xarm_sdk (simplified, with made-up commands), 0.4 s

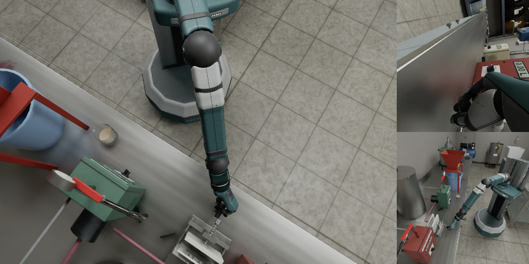R 819 -25 646, 37 -46 -81, 81 59 4, 0, tips 15 36 125, 21 54 125, 5 38 67. Camera 757 -92 1637, -25 6 -97, 22 98 0
arm.set_servo_cartesian([818.5, -25.0, 646.0, 177.5, 36.1, 124.8])
arm.set_gripper_position(0)
arm.move_thumb(15.2, 36.3, 125.3)
arm.move_index(21.2, 54.0, 124.6)
arm.move_middle(5.1, 38.4, 66.8)

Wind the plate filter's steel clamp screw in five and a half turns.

arm.set_servo_cartesian([860.4, 15.4, 683.8, 173.0, 35.4, 122.9])
arm.move_thumb(14.6, 44.1, 121.7)
arm.move_index(21.1, 53.4, 124.4)
arm.move_middle(5.9, 36.7, 72.7)
